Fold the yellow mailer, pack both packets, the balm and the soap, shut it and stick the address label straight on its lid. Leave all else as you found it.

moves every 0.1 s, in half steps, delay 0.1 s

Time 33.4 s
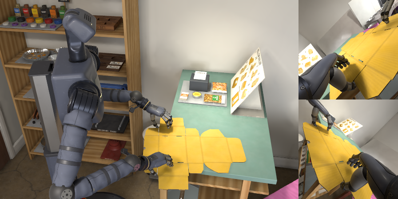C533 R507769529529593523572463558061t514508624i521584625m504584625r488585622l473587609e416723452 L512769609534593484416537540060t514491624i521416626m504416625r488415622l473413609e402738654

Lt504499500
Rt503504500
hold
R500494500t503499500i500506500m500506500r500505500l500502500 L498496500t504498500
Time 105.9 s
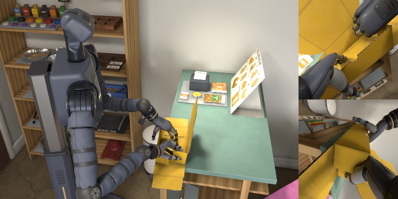C533 R529764541585552494507499600000t512538624i522550626m504550623r488550620l472549609e440730457 L513770581504600499404504527096t515512623i521394624m504394625r487394622l472397603e429745637

Lm501509502
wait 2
Lm502508502
hold
R519528495499494494500
R525528493499492494500
R531530494499490496500
R533530495499490496500
R533530495499490496500
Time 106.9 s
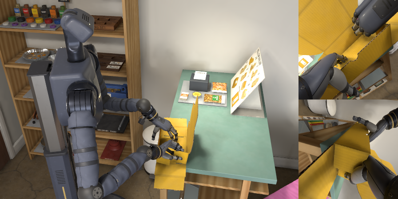C533 R531764541586551497504499600000t512538624i522551626m504550623r488550620l472549609e443728456 L513770581504600500404504527096t515512623i521394624m504393625r487394622l472397603e429745637

R535530495499492496500
R531530494499494496500
hold
R515530494 Lm502510502
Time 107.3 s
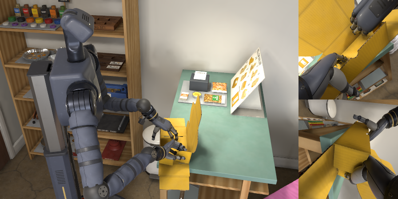C533 R534764541586551502499499600000t512539624i522551626m504551623r488551621l471549609e448725454 L513770581504600500404504527096t515512623i521394624m504392625r487394622l472397603e429745637

R509530493
R503530494 Lm502511502
R497530494
R495528495
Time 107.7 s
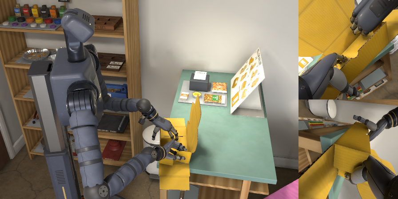C533 R534764541586551502499499600000t512539624i522551626m504551623r488551621l471549609e448725453 L513770581504600500404504527096t515512623i521394624m504393625r487394622l472397603e429745637

hold
R497528495
hold
hold
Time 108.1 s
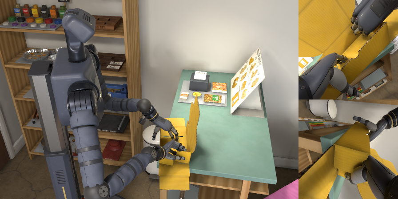C533 R533764541586552501499500600000t512539624i522551626m504551623r488550621l471549609e448725453 L514770581504600499404504527096t515512623i521394624m504394625r487394622l472397603e429745637

hold
Lm502508503
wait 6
Lm502507502
hold
hold
hold
Lm502507501
hold
hold
Lm502507502
